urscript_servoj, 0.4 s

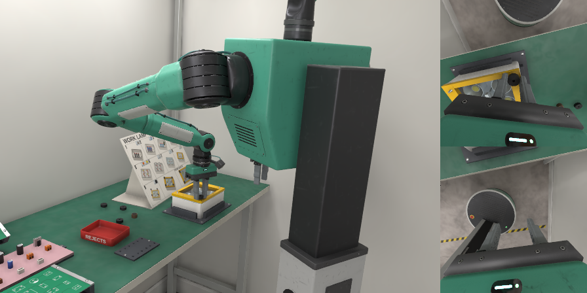R joints 66 45 -99 135 -120 85 63, 345 -151 180, 0 0 -100, 50 -87 0, 56. L joints 73 20 -108 100 69 -70 -87, 475 23 94, -1 0 -100, -11 99 0, 25. Torso joints 798. Base. Camera -737 696 635, 83 -51 -24, -51 -86 6
servoj([1.1521, 0.7800, -1.7201, 2.3526, -2.0996, 1.4792, 1.0971]) # right
rq_move(126) # right
servoj([1.2678, 0.3458, -1.8921, 1.7432, 1.2015, -1.2173, -1.5195]) # left
rq_move(198) # left
set_torso([0.798])
set_base([0.000, 0.000, 0.0000])

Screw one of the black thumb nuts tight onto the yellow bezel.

servoj([1.1507, 0.7799, -1.7212, 2.3517, -2.1020, 1.4779, 1.0969]) # right
servoj([1.3171, 0.3313, -1.9584, 1.7508, 1.2226, -1.1569, -2.0226]) # left
rq_move(254) # left
set_torso([0.799])
set_base([0.000, 0.000, 0.0003])
